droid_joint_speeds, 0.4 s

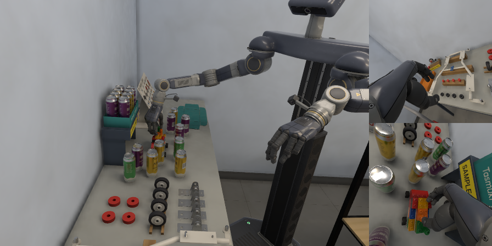R joints 71 64 -82 65 74 -69 -35, 484 -458 955, -27 -13 -95, 86 41 -30, 39, tips 15 20 125, 24 74 126, 6 74 126, -10 41 66, -21 39 60. L joints 80 99 -93 125 41 -48 70, 493 268 1192, 37 0 -93, -93 0 -37, 41, tips 15 -19 124, 24 -75 126, 7 -75 126, -10 -40 66, -21 -39 60. Torso joints 716. Base. Camera 1070 632 1568, -52 -75 -42, -84 54 6

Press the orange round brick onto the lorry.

[0.01, -0.04, -0.01, -0.03, -0.03, 0.04, -0.03, 0.59, 0.000, 0.000, 0.000, 0.000, 0.000, 0.000, 0.000, 0.000, 0.000, 0.000, 0.000, 0.000, 0.000, 0.000, 0.000, -0.01, 0.00, 0.00, -0.01, 0.00, 0.00, 0.00, 0.56, 0.000, 0.000, 0.000, 0.000, 0.000, 0.000, 0.000, 0.000, 0.000, 0.000, 0.000, 0.000, 0.000, 0.000, 0.000, 0.000, 0.000, 0.000, 0.000]
